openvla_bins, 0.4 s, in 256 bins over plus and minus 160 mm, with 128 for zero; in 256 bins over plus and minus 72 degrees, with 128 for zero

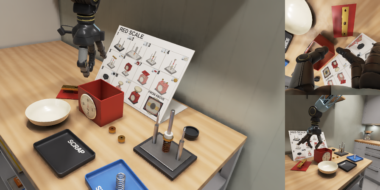R -209 -101 885, -7 85 52, 12 -51 85, 23, tips 0 -25 175, 30 123 158, 0 21 177, -30 122 160. Camera 514, 9 -87 -49

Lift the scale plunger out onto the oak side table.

179 147 83 128 141 135 1 128 136 126 128 122 133 128 117 124 128 123 132
